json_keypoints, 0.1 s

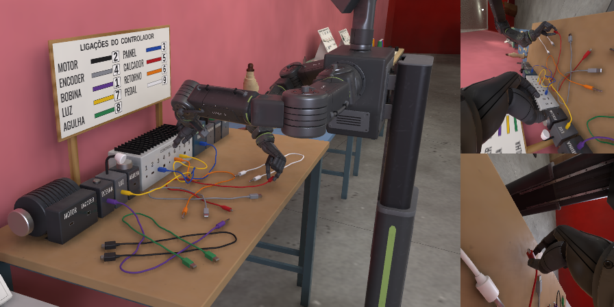R 298 7 35, 5 50 -86, -99 12 1, 2, tips 13 28 104, 14 48 106, 5 37 53, -9 35 48, -18 35 43. L 451 369 241, 58 -5 -82, 9 100 0, 17, tips 13 -18 104, 13 -60 105, 6 -36 62, -8 -34 56, -18 -33 50. Base. Camera -153 1487 652, 36 -87 -33, -92 -39 2
{"right": {"points": [291.4, -53.1, 138.6, 308.4, 6.0, 35.0, 286.7, 8.6, 35.2], "thumb": [13.1, 28.0, 104.3], "index": [14.1, 47.6, 105.6], "middle": [5.3, 37.4, 53.0], "ring": [-8.6, 34.7, 47.7], "little": [-18.1, 34.8, 42.7]}, "left": {"points": [382.0, 375.6, 338.9, 452.8, 387.7, 240.9, 449.4, 350.5, 241.0], "thumb": [12.6, -18.4, 104.2], "index": [12.7, -60.4, 105.2], "middle": [5.5, -36.4, 62.2], "ring": [-8.4, -33.9, 55.6], "little": [-17.7, -32.8, 50.2]}, "base": [0.0, 0.0, 0.000]}

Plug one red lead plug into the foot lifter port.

{"right": {"points": [297.1, -62.0, 132.1, 300.5, -0.8, 28.5, 280.5, -2.5, 28.7], "thumb": [14.4, 37.4, 101.3], "index": [15.1, 38.4, 101.5], "middle": [5.3, 37.5, 52.9], "ring": [-8.9, 34.9, 47.6], "little": [-17.7, 34.5, 42.8]}, "left": {"points": [382.0, 375.4, 338.8, 452.7, 387.4, 240.9, 449.3, 350.4, 240.9], "thumb": [12.5, -18.0, 104.2], "index": [12.7, -60.9, 105.2], "middle": [5.5, -36.4, 62.4], "ring": [-8.4, -33.9, 55.2], "little": [-18.1, -33.4, 49.7]}, "base": [0.0, 0.1, 0.000]}
